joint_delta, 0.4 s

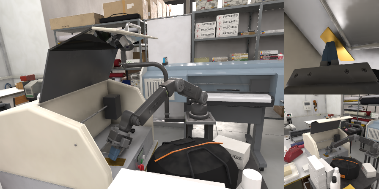R joints 35 59 54 -6 32 98, 543 -447 24, 44 -37 -82, -64 51 -58, 0. Camera 1161 -192 461, -95 -16 -25, -15 99 -6

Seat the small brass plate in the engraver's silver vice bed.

R501507497508494496500
